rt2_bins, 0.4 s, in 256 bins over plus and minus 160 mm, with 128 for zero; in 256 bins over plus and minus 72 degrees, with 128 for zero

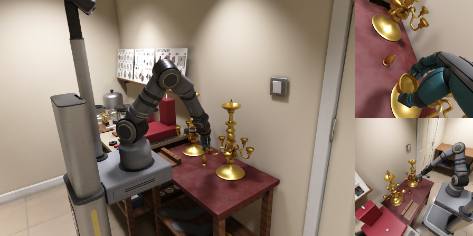R 449 15 174, 2 -2 -100, 82 57 0, 36, tips 13 15 104, 21 63 105, 5 64 105. Base. Camera -271 -860 704, 51 80 -31, 83 -55 -6

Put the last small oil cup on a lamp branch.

0 150 133 134 128 127 124 187 128 128 128 128 128 128 128 128 128 128 128 128
